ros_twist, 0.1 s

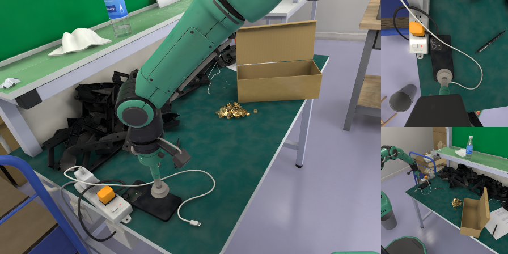R 605 222 66, 15 -9 -99, 0 -100 9, 40. Camera 254 502 544, 51 -64 -57, -83 -55 -13

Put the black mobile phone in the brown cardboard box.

twist: {linear: {x: 0.001, y: 0.001, z: -0.035}, angular: {x: 0.00, y: 0.00, z: 0.00}}
gripper: {position: 0.040}
